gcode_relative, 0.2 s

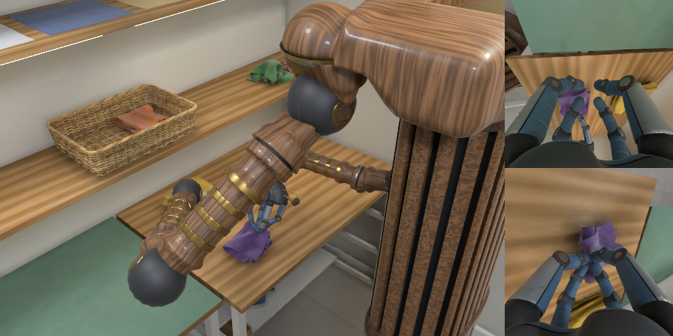R 518 -31 73, 0 45 -89, 71 63 32, 6, tips 0 -11 178, 17 1 177, 2 14 180, -14 1 179. L 542 224 158, 26 -25 -93, 68 73 -1, 34, tips 0 27 179, 26 0 179, 0 -27 179, -27 0 179. Base. Camera -402 918 1196, 59 -59 -55, -72 -69 -3

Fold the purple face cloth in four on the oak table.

T1 G91 G1 X-0.7 Y-12.1 Z-2.7 A2.9 B0.1 C-0.1 S0.5
T2 G91 G1 X0.0 Y0.0 Z0.0 A0.0 B0.0 C0.0 S34.0
